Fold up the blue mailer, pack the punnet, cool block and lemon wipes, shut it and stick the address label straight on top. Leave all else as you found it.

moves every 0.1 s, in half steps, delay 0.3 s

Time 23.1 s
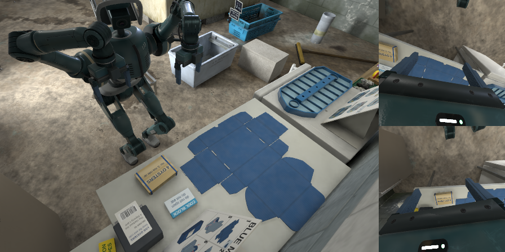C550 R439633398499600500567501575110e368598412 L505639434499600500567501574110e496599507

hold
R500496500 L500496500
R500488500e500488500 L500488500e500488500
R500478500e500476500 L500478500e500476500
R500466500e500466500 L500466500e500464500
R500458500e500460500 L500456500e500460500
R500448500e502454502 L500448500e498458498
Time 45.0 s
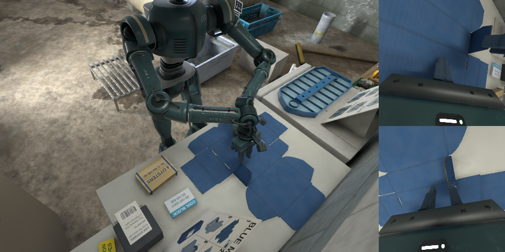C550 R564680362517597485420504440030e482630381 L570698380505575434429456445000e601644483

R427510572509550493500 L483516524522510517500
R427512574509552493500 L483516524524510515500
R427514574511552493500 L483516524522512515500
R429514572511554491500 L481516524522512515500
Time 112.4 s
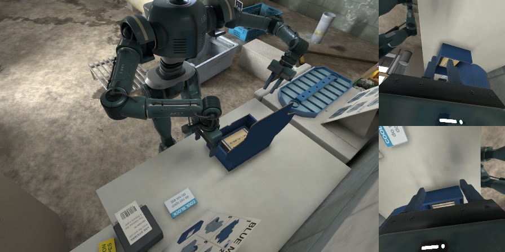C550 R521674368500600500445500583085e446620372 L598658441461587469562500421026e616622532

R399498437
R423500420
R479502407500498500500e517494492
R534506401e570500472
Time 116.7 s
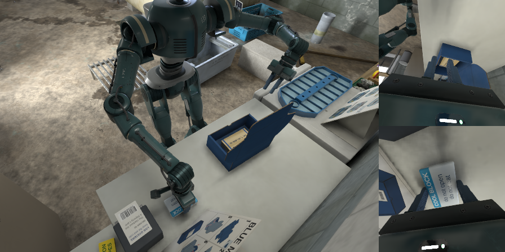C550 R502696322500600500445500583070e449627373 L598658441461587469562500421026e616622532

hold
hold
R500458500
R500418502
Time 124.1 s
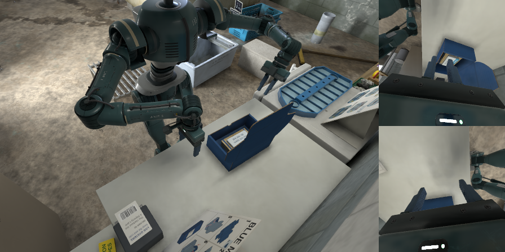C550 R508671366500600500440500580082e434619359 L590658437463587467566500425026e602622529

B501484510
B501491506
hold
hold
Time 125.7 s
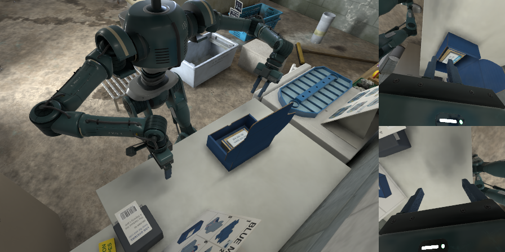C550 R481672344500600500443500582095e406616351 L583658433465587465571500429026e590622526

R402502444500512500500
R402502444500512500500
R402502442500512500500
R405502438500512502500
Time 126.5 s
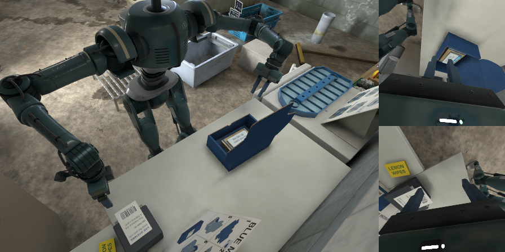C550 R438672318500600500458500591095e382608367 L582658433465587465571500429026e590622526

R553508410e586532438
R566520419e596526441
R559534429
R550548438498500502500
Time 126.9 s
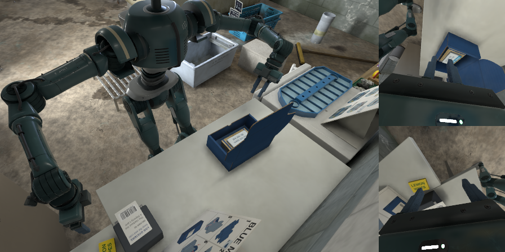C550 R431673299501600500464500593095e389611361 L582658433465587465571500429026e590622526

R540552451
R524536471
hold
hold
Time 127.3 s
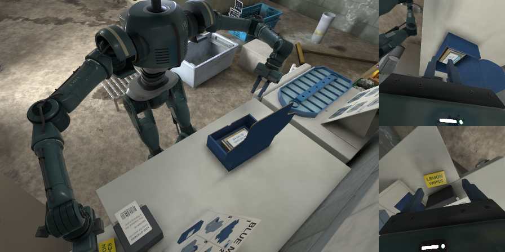C550 R442680284501600501464500593095e409617350 L583658433465587465571500429026e590623526

R502500500
hold
R502504500
R500522500
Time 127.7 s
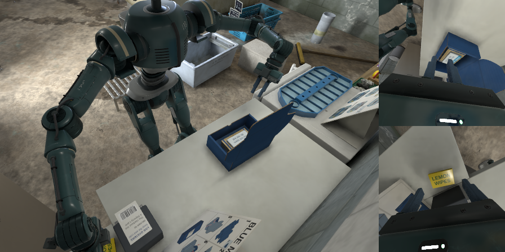C550 R445685280500600500464500593095e416619348 L582658433465587465571500429026e590623526

R500542498
R502554496
R502552498
R500546498
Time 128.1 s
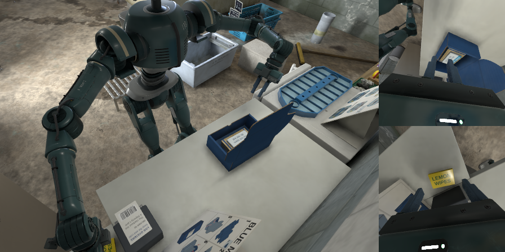C550 R445687280500600500464500593095e417620348 L582658433465587465571500429026e590623526

R500536498
R500522500
hold
R500500500
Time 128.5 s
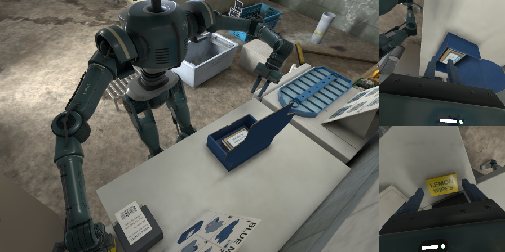C550 R445698280500600500464500593095e421625348 L583658433465587465571500429026e590623526

R500498500500502500497
hold
R500500500500500500497
hold
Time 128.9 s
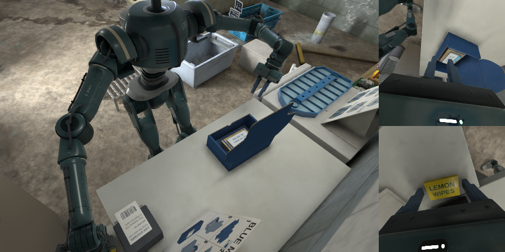C550 R445701280500600500464500593095e422626348 L582658433465587465571500429026e590623526

R500500500500500500497
hold
R500500500500500500497
hold
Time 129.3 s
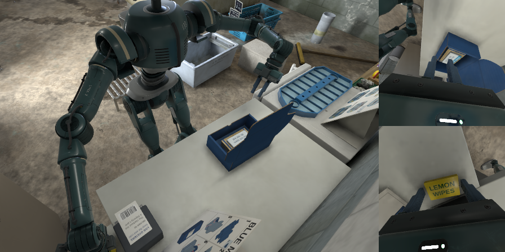C550 R445701280500600500464500593089e422626348 L583658433465587465571500429026e590623526

R500500500500500500497
hold
R500500500500500500497
hold
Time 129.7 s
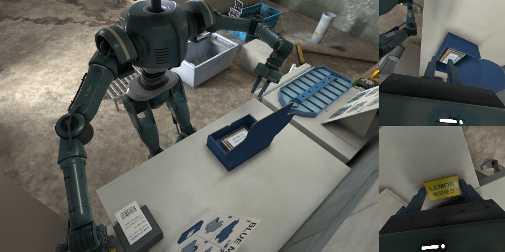C550 R445701280500600500465500593083e422626348 L583658433465587465571500429026e590623526

R500500500500500500497
hold
R500500500500500500497
hold
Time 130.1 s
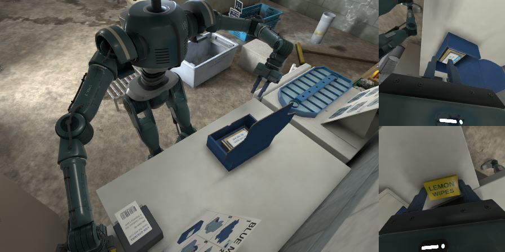C550 R445701280500600500465500593077e422626348 L583658433465587465571500429026e590623526

R500496500
R500476500
R500456500
R500466500
hold
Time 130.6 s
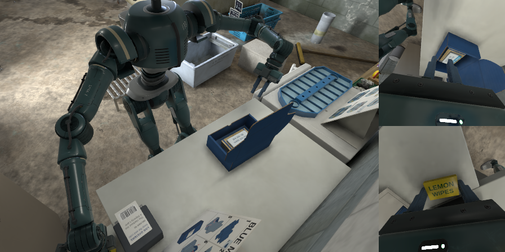C550 R445700280500600500465500593074e422626348 L583658433465587465571500429026e590623526

hold
hold
hold
hold
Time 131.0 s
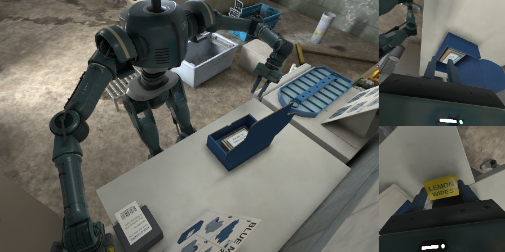C550 R445694280500600500465500594074e420624348 L583658433465587465571500429026e590623526

R500460500
R498418502e474458499
R493402509e461454503
R483412522
R460444546
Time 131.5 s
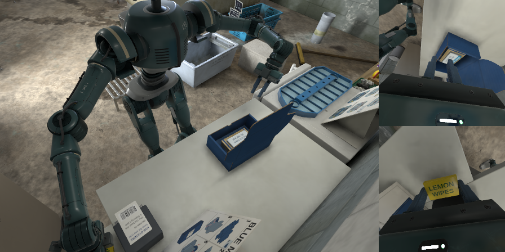C550 R446689279500600500464500593074e419622348 L583658433465587465571500429026e590623526

R441474573
R432494592
R441500600
R475502604502498498500
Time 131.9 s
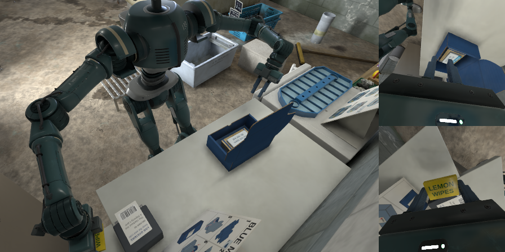C550 R440673286500600499464500593074e406614351 L583658433465587465571500429026e590623526

R513502604502496498500
R551502593502494500500
R577502580502494500500
R594502568502494500500
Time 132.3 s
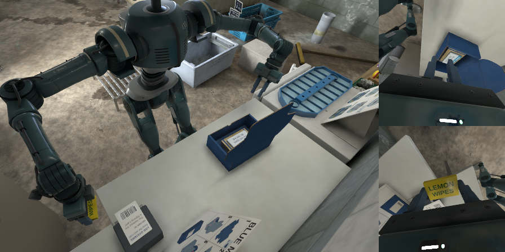C550 R431672308500600499464501593074e385609364 L582658433465587465571500429026e590623526

R599502562502494500500
R602502559502494500500
R600500557500494500500
R600500559500494500500e559516459
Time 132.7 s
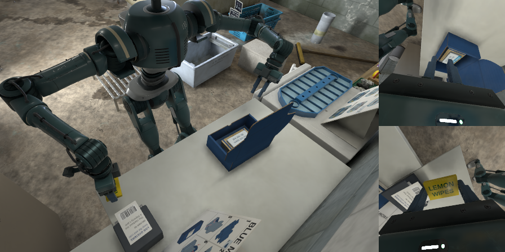C550 R448672324500600499459501591074e384609365 L582658433465587465571500429026e590623526

R598500558500494500500
R600498559500494498500
R600500559502494498500
R600500559500494500500
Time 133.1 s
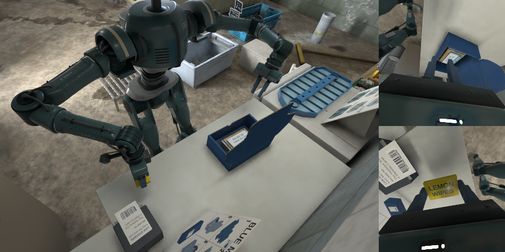C550 R469673337500600499456500590074e395613357 L582658433465587465571500429026e590622526

R600500559500494500500
R598500558500494500500e601510478
R600500559500494500500e607508485
R600500557500494500500
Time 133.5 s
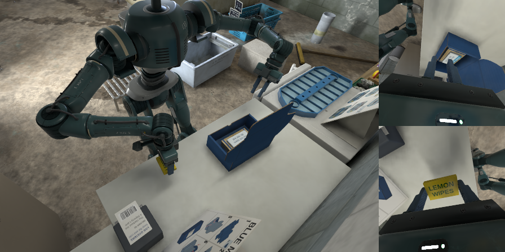C550 R490673350500600500452500588074e413618349 L583658433465587465571500429026e590622526

R596502554500496500500
R596502554500496498500
R594504554500496498500
R592506554
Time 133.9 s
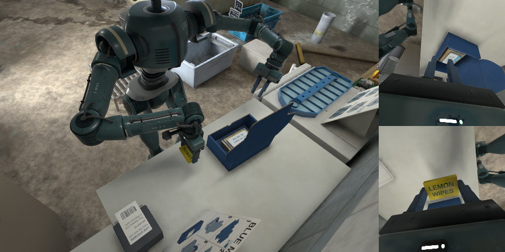C550 R512673362499600500448500586074e436620346 L583658433465587465571500429026e590623526

R592508552498498500500
R592508552
R592510552e591498545
R592510552500498498500e588494551
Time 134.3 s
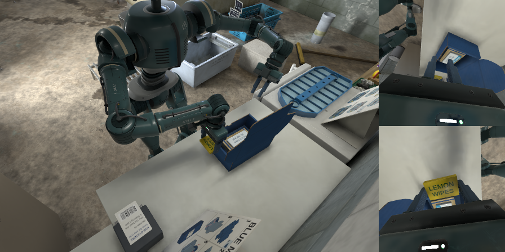C550 R532674374500600500446500584074e458623350 L583658433465587465571500429026e590623526

R593508550
R591508549
R585506547
R555504531498498498500
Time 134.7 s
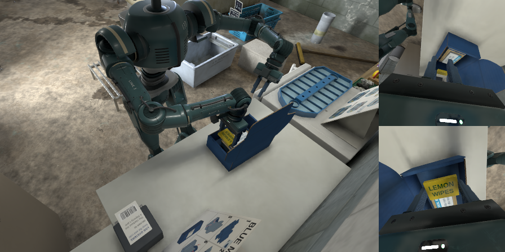C550 R552676385499600500445499584074e479623360 L583658433465587465571500429026e590622526

hold
hold
hold
hold
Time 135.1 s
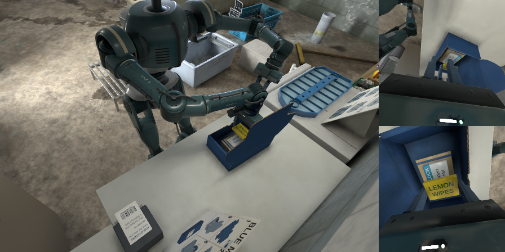C550 R566678394500600500445500583074e494622373 L583658433465587465571500429026e590622526

hold
R505516493
R508534487
R505542491
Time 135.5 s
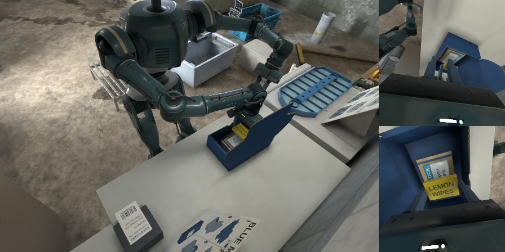C550 R566677393500600500445500583074e494622373 L583658433465587465571500429026e590622526

R502542496
R500534500
R500522500
hold
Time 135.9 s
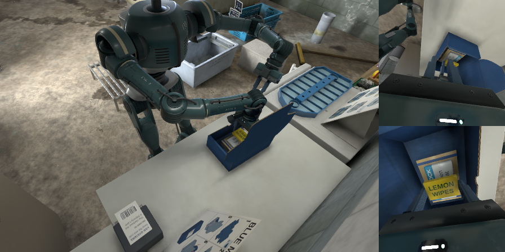C550 R567684391500600500445500583074e494625374 L583658433465587465571500429026e590622526

hold
R500500500
hold
R500500500500500500513
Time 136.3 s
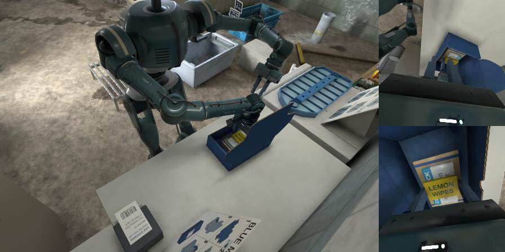C550 R567688391500600500445500583074e494628375 L583658433465587465571500429026e590622526

hold
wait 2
R500494500
R498462500
R491430495502500498460e493464477
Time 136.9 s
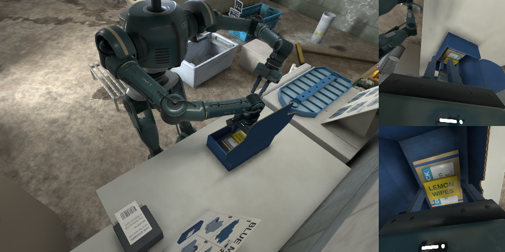C550 R567688391500600500445500583087e494628375 L583658433465587465571500429026e590622526

R466432482507498495460
R440452464509494489460
R425468455512492485460
R421474454514492486460
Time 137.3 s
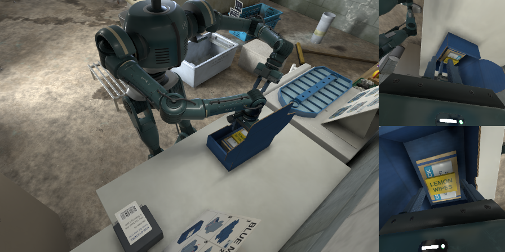C550 R566681391501600500445500583085e493624373 L583658433465587465571500429026e590622526

R419476454514492486500
R419476454514492486500
R421476454514492486500
R419476454516492486500e385496468
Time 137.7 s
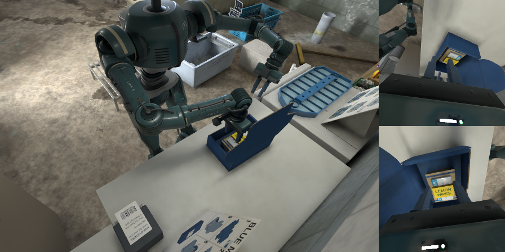C550 R552672382511599508441500580049e475624357 L582658433465587465571500429026e590622526

R421476454514492486500
R421474452514492486500
R421476454514492486500
R421476454514492486500
